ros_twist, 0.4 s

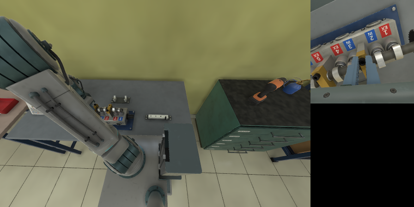R 350 -278 195, 0 0 -100, 95 -30 0, 11. Base. Head -89 54. Camera -75 78 765, 1 -58 -81, -100 -2 0

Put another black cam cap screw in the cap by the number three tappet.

twist: {linear: {x: 0.000, y: 0.000, z: -0.001}, angular: {x: -0.02, y: -0.01, z: -2.14}}
gripper: {position: 0.000}
cmd_vel: {linear: {x: 0.000, y: 0.000}, angular: {z: 0.000}}
head: {pan: 0.00, tilt: 0.00}
